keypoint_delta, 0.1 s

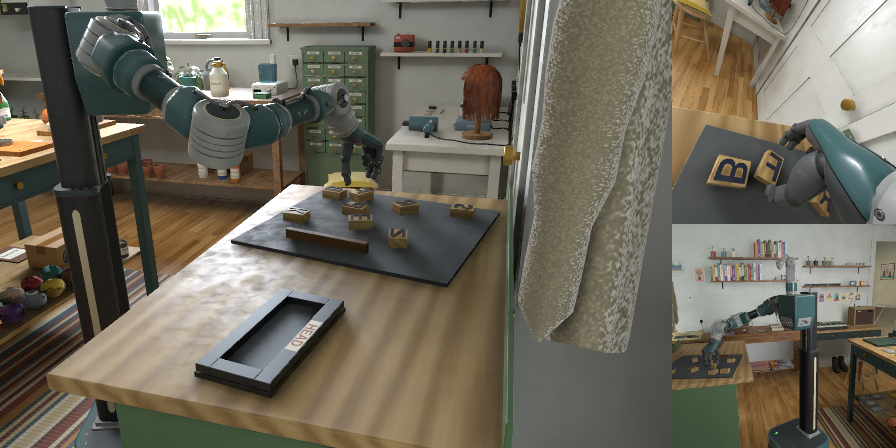R 53 363 1302, 2 100 1, 74 -2 67, 62, tips 15 9 124, 24 85 126, 6 85 125, -10 40 66, -21 39 60. Base. Camera 429, 0 35 94, 100 1 0

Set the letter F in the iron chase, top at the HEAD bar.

R499510499500501500507497506t500499500i500500500m500501500r500500500l500500500 B500500500
